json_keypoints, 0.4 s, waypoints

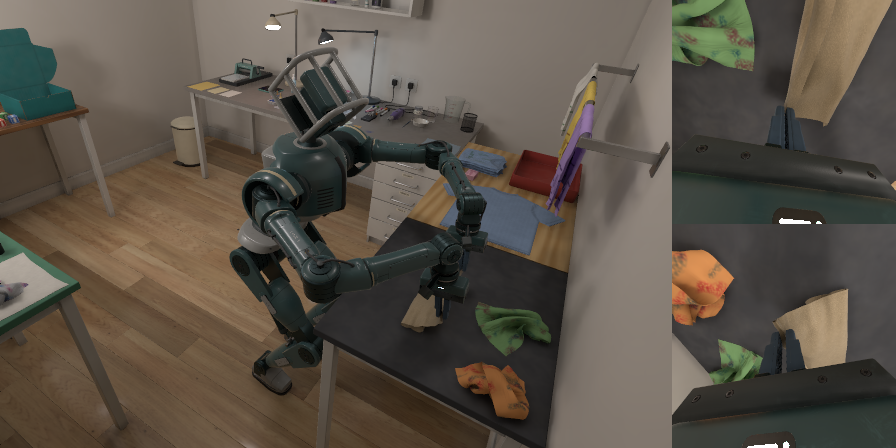R 559 -161 840, 16 5 -99, -99 1 -16, 8. L 554 60 840, 16 -5 -99, -99 1 -16, 2. Base. Camera 635 -940 1592, -38 73 -57, 86 50 6
{"right": {"points": [540.0, -167.0, 957.9, 573.1, -161.1, 841.9, 545.8, -160.7, 837.4]}, "left": {"points": [535.3, 66.5, 958.7, 543.3, 60.3, 838.6, 564.8, 60.1, 842.0]}, "base": [0.0, 0.0, 0.000]}

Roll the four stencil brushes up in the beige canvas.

{"right": {"points": [558.1, -166.7, 928.4, 591.6, -160.7, 812.5, 564.7, -160.3, 808.0]}, "left": {"points": [552.5, 66.2, 928.3, 562.2, 59.9, 808.5, 582.0, 59.7, 811.8]}, "base": [-0.3, -0.4, 0.000]}
